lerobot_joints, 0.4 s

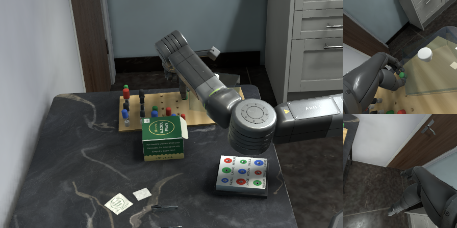R joints 152 39 -83 98 -89 97 -121, 565 -148 236, 0 0 -100, 100 0 0, 96, tips 15 -12 123, 21 106 124, 4 106 125, -13 107 122, -28 104 102. L joints 117 45 -75 76 109 -72 -35, 673 195 34, 2 -4 -100, -40 91 -5, 15, tips 15 -32 124, 24 -62 125, 7 -63 125, -10 -41 66, -21 -39 60. Torso joints 41. Camera 63 1330 796, 42 -73 -55, -88 -47 -5
{"right_j1.pos": 152.3, "right_j2.pos": 38.5, "right_j3.pos": -82.5, "right_j4.pos": 97.9, "right_j5.pos": -89.2, "right_j6.pos": 97.3, "right_j7.pos": -120.6, "right_grip.pos": 100, "right_thumb_x.pos": 14.9, "right_thumb_y.pos": -12.0, "right_thumb_z.pos": 123.1, "right_index_x.pos": 21.1, "right_index_y.pos": 105.6, "right_index_z.pos": 124.2, "right_middle_x.pos": 4.0, "right_middle_y.pos": 106.3, "right_middle_z.pos": 125.3, "right_ring_x.pos": -12.5, "right_ring_y.pos": 106.7, "right_ring_z.pos": 121.6, "right_little_x.pos": -28.1, "right_little_y.pos": 104.3, "right_little_z.pos": 102.2, "left_j1.pos": 116.6, "left_j2.pos": 44.7, "left_j3.pos": -75.2, "left_j4.pos": 76.5, "left_j5.pos": 109.3, "left_j6.pos": -72.1, "left_j7.pos": -35.3, "left_grip.pos": 16, "left_thumb_x.pos": 14.9, "left_thumb_y.pos": -31.6, "left_thumb_z.pos": 124.3, "left_index_x.pos": 23.8, "left_index_y.pos": -61.7, "left_index_z.pos": 125.4, "left_middle_x.pos": 6.5, "left_middle_y.pos": -62.5, "left_middle_z.pos": 125.2, "left_ring_x.pos": -9.8, "left_ring_y.pos": -40.6, "left_ring_z.pos": 66.3, "left_little_x.pos": -21.4, "left_little_y.pos": -38.8, "left_little_z.pos": 59.7, "t1.pos": 41.2}

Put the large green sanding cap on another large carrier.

{"right_j1.pos": 152.3, "right_j2.pos": 38.5, "right_j3.pos": -82.5, "right_j4.pos": 97.9, "right_j5.pos": -89.2, "right_j6.pos": 97.3, "right_j7.pos": -120.6, "right_grip.pos": 100, "right_thumb_x.pos": 14.9, "right_thumb_y.pos": -12.0, "right_thumb_z.pos": 123.1, "right_index_x.pos": 21.1, "right_index_y.pos": 105.6, "right_index_z.pos": 124.3, "right_middle_x.pos": 3.9, "right_middle_y.pos": 106.3, "right_middle_z.pos": 125.3, "right_ring_x.pos": -12.6, "right_ring_y.pos": 106.7, "right_ring_z.pos": 121.6, "right_little_x.pos": -28.2, "right_little_y.pos": 104.3, "right_little_z.pos": 102.2, "left_j1.pos": 116.5, "left_j2.pos": 44.7, "left_j3.pos": -75.2, "left_j4.pos": 76.5, "left_j5.pos": 109.3, "left_j6.pos": -72.1, "left_j7.pos": -35.2, "left_grip.pos": 0, "left_thumb_x.pos": 14.8, "left_thumb_y.pos": -34.5, "left_thumb_z.pos": 123.5, "left_index_x.pos": 23.9, "left_index_y.pos": -57.8, "left_index_z.pos": 125.5, "left_middle_x.pos": 6.6, "left_middle_y.pos": -59.2, "left_middle_z.pos": 124.4, "left_ring_x.pos": -9.8, "left_ring_y.pos": -40.7, "left_ring_z.pos": 66.3, "left_little_x.pos": -21.2, "left_little_y.pos": -38.8, "left_little_z.pos": 59.8, "t1.pos": 41.2}
